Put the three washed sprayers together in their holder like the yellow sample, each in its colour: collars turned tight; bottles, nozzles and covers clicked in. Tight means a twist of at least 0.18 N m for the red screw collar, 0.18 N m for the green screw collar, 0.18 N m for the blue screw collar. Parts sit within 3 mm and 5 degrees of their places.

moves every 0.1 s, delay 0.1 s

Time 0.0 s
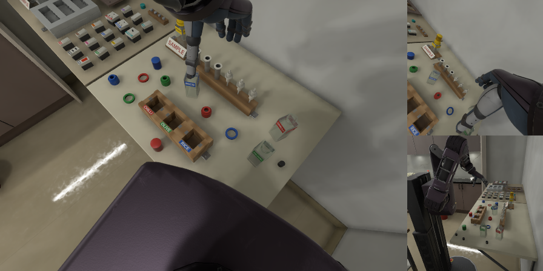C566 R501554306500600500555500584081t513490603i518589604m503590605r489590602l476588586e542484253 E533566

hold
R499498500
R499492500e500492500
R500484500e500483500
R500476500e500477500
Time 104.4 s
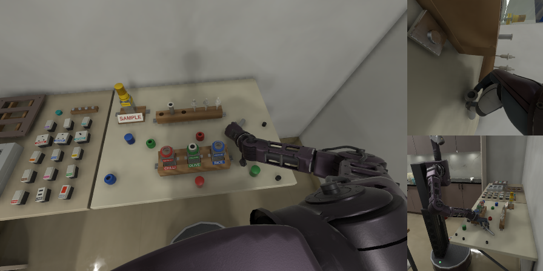C557 R534665356539567563415499553007t513525604i514552605m506536558r492534552l483534546e585601284 E481558

R499497500499499500500
R499484500497499502500i501487496m500500497r500500498l500500498
R499468500492500504500
R498454498484500509500
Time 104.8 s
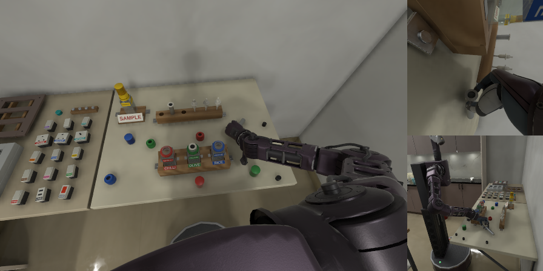C557 R534661356537570561415499552007t513525604i513552605m506536555r492533550l482534544e586599285 E481558

R495447494476500514500m500501499r500501498l500501499
R492444489472500517500
R488446483471500518500
R485449479471500518500
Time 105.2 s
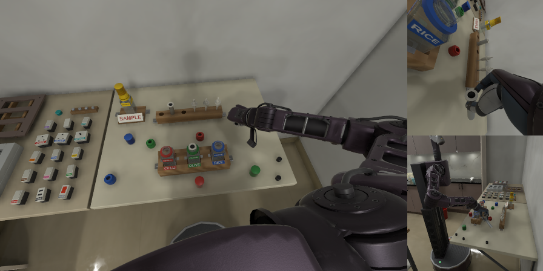C557 R531642352522591536415500553007t513525604i513552605m506537553r492534548l482535543e594581290 E481558

R482451475470499519500r499501499
R480454473470499519500
R479456472470499519500
R479458471470500518500
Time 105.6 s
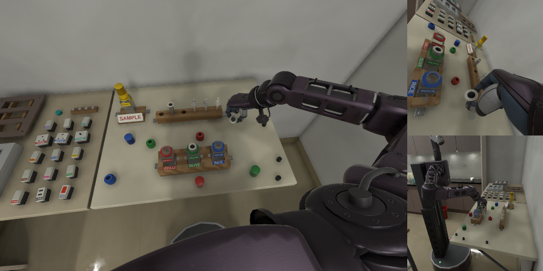C557 R524623341497600497415499552007t513525604i513552605m506537553r491535547l482535543e597569291 E481558

R478461470470500518500
R478472470471499518500
R479485471473499517500
R486505481481500512500
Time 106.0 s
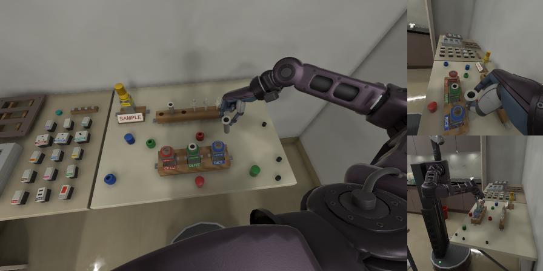C557 R515609328473587459415499552007t513525604i513552605m506537553r491535547l482535543e597567292 E481558

R493519491489500507500
R498518498495500503500
hold
hold
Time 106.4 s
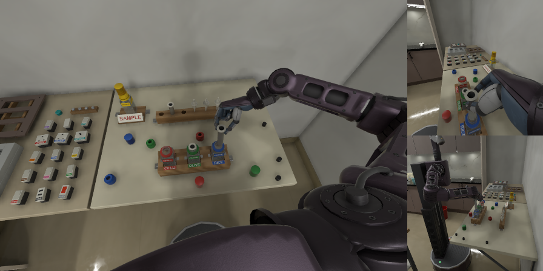C557 R512614324466577447415498552007t513525604i513552605m506537553r491535547l482535543e596572292 E481558

hold
R498500499
R497500499
R495501499
R496503500
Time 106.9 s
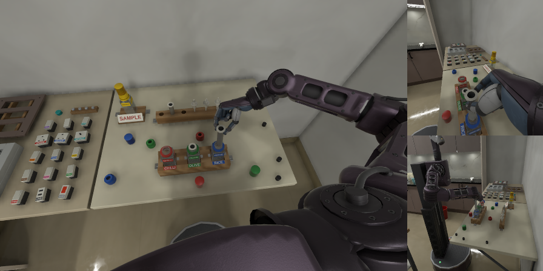C557 R512614324466577447415498552007t513525604i513552605m506537553r491535547l482535543e595572292 E481558

R497505500
R499506499
R499506499
hold
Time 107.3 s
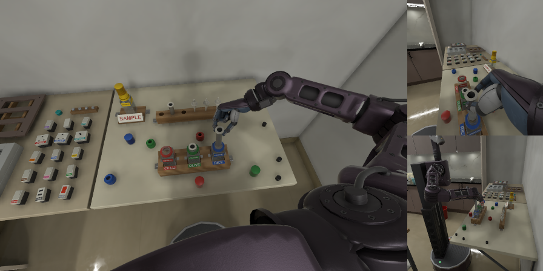C557 R511617324466577447415498552007t513525604i513552605m506537553r491535547l482535543e595573293 E481558

hold
hold
R501509500
R502519500499500501500
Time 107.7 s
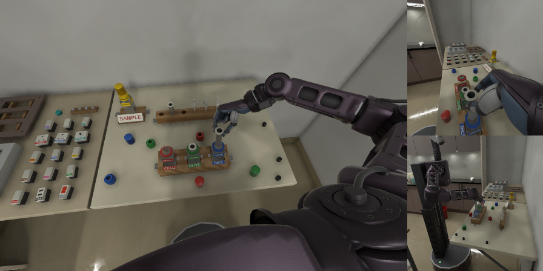C557 R511617324466578447415498552007t513525604i513552605m506537553r491535547l482535543e595573293 E481558

R501529500499500502500
R500533500499500502500e494513501
R500530500
R500523500500500501500
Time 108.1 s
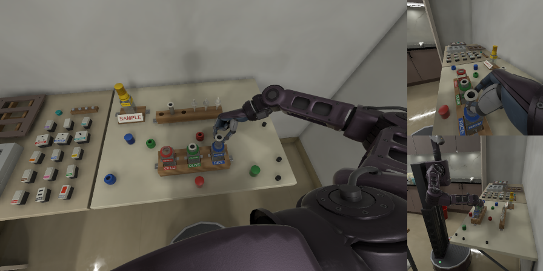C557 R512629325464576445415497552007t513525604i513552605m506537553r491535547l482535543e593578293 E481558

R499513499
hold
hold
hold
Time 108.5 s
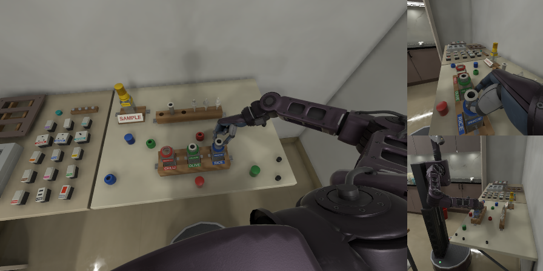C557 R512634325463575446415496552007t513525604i513552605m506537553r491535547l482535543e592581293 E481558

Rt500506499i501493498
Rt499500500i500499500
Rt500498500i500502500
Rt501496500i500504500
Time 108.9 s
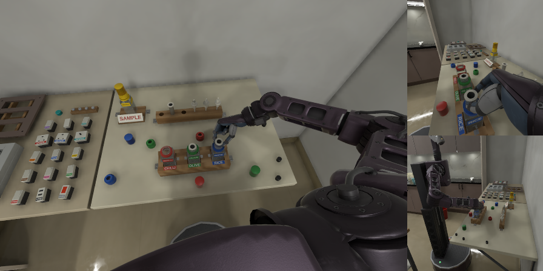C557 R512634325463576446415496552010t512523604i513553606m506537553r491535547l482535543e592581293 E481558

Rt501490500i500512500m500500502r500500501l500500501
Rt500490500i500512500m500499504r500499505l500499503
Ri500508500m500499506r500499504
Rt500498500m499499506l500498504
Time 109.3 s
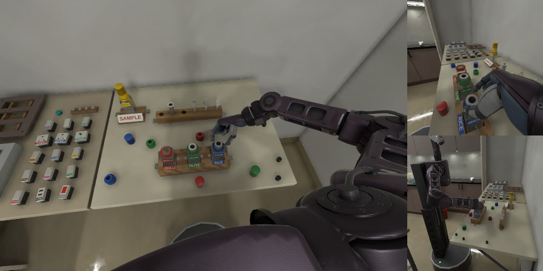C557 R512634325463576446415496552023t513515604i513564606m506537556r491534550l482534545e592581293 E481558

R499498500m499500505r500500502l500500503
R499496500t500501500
R499495499r500500502l501500501
R499495499r500500502l501500501
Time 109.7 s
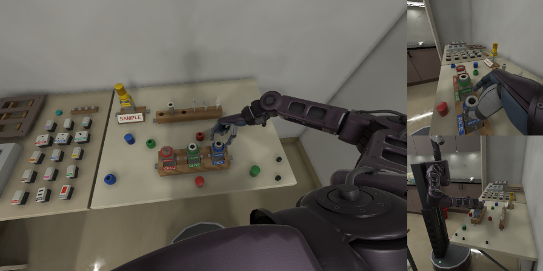C557 R512633325463576446415496552024t513514604i513565606m505536562r491534552l481534548e592581293 E481558

R499496499m500500501
Rr500500502l500500501
hold
hold
hold
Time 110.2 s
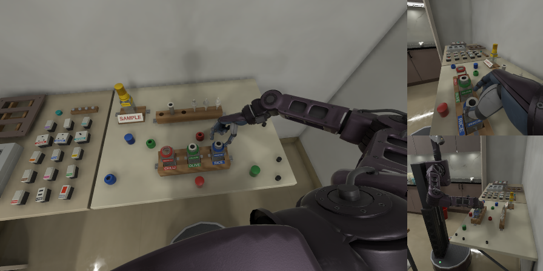C557 R512632325463576446415496552024t513514604i513565606m505536562r491534555l482533550e592580293 E481558

Rt500497501i500504501m500500505
Rt500489501i502512501m499503519
Rt500481500i505519500m499523536
Rt500479498i505518498m500542536
Ri503512498m501550523
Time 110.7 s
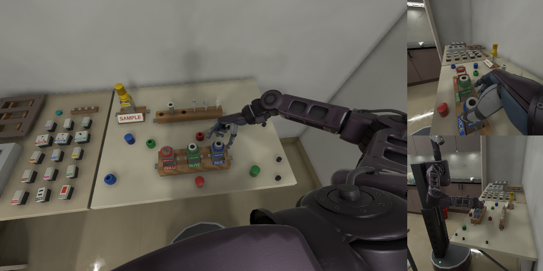C557 R512632325463576446415496552050t513501605i516581606m504546591r491534555l482533550e592580293 E481558

Ri503505498m501532506
Rm501517500
hold
hold
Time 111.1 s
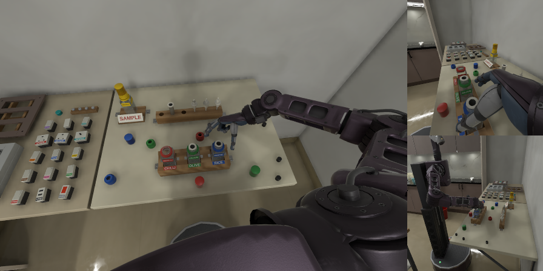C557 R512632325463576446415496552081t513490603i520588604m505588605r491534555l482533550e592580293 E481558

hold
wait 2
R490495509503498497500t500515501i500485501m500489500l501499501
R480492519507497495500t500517501i500483501m500487500
R468495530511496493500i500485501m500488500
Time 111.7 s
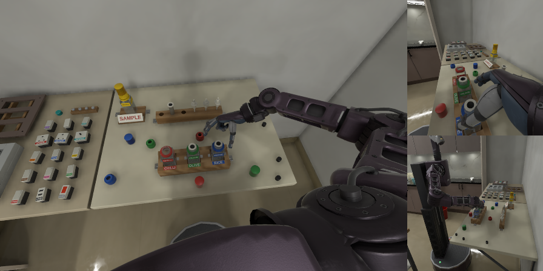C557 R509631327466578447414497551073t513497604i520581605m505584605r491534555l482533550e591580294 E481558

R461500537514495492500t500511500m500488500
R456502541515494492500i500494500m500489500
R456503542516494492500m500495500e452503533
R457503542516495492500t500501500i500499500m500499500e450499530
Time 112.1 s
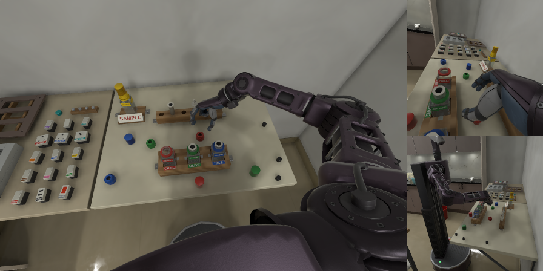C557 R495631342478589460410498544046t513511604i520569605m505569605r491534555l482533550e577584305 E481558

R457503542517495492500t500506500i500499500m500499500l500500499e447497527
R457504541517495492500t500501500i500499500m500497500
R456504541517495493500t500504500i500497500
R457504541517495493500t500498500i500499500
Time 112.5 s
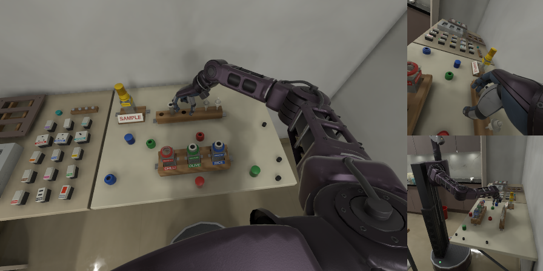C557 R479633360491597479407499536041t513514605i520567605m505568605r492534555l482533550e556583317 E481558

R460506538516495494500
R470514529513496495500
R482521516509497497500
R493517507
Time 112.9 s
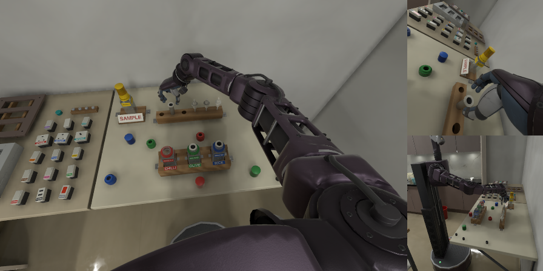C557 R466637375499600497405500530042t513512604i520566605m505567605r492534555l482533550e532582321 E481558

R498508501503499500500
hold
hold
R499499499
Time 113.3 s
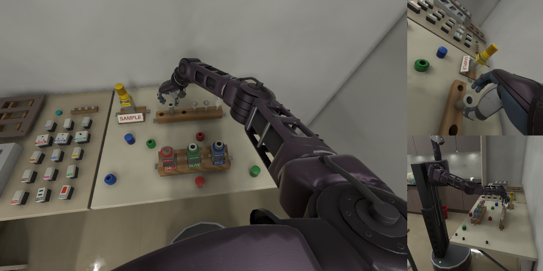C557 R464640376500600501404500529042t513512604i520566605m505567605r492534555l482533550e527583320 E481558

hold
hold
R500504499t500505500i500495500m500495500
R500508499
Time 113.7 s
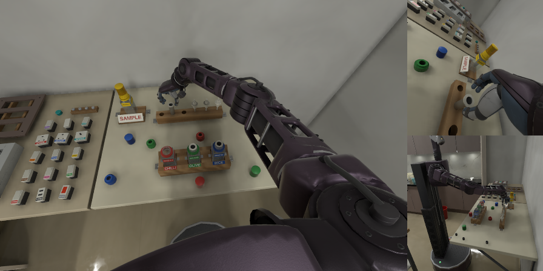C557 R464640376500600501404500529042t513512604i520566605m505566605r492534555l482533550e527583320 E481558

R500507499i500495500m500495500
R500503499t500504500i500495500m500495500
R500501498t500504500i500495500m500495500
Rt500504500i500495500m500495500
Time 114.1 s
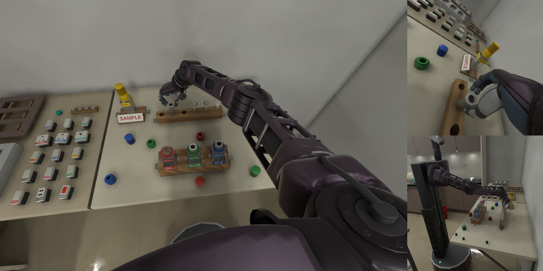C557 R465643376500600501404500529029t513518605i520560605m505560605r492534555l482533550e526584319 E481558

Rt500504500i500495500m500495500
Rt500505500i500495500m500495500
Rt499500500i500495500m500501500
Rt500505499i500498499m500498499
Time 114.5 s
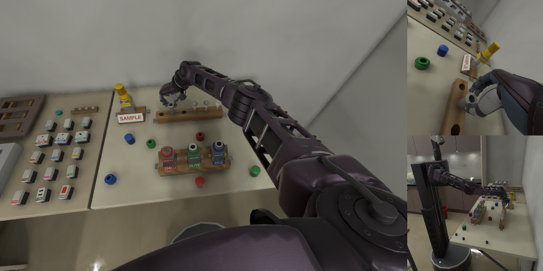C557 R464643376500600501404500529023t513520605i520555606m505555606r492534555l482533550e526584319 E481558

Rt501512497i499496499m500495498r500500498l500501499
Rt502518495i499494498m500492497l501500498
R499499499t502514496i499495498m500494497r500500497l501500498
Rt501513497i499493498m499492498l501500498
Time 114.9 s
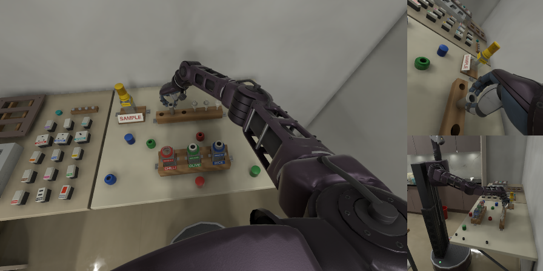C557 R465643376500600501404500529021t513522604i520555606m506556605r492534554l482533548e526584319 E481558

R499499499r500500498l500500498
Rr500500498l500500498
R499491499500499500500
R499476499500496500500r500500498l500500498
